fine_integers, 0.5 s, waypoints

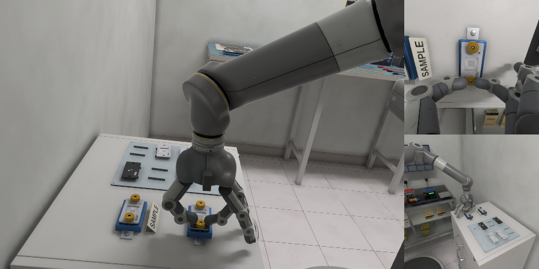R 556 217 27, -5 -1 -100, -99 -16 5, 12, tips 0 -20 157, 30 94 176, 0 15 160, -30 96 176. Camera 529 761 463, 8 -91 -40, -98 -14 12
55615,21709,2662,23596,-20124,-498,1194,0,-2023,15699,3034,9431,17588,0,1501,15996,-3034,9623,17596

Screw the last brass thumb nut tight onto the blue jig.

55675,21780,2324,28578,-11883,-276,2151,0,-2644,15735,3034,9738,17483,0,2149,16009,-3034,9897,17451
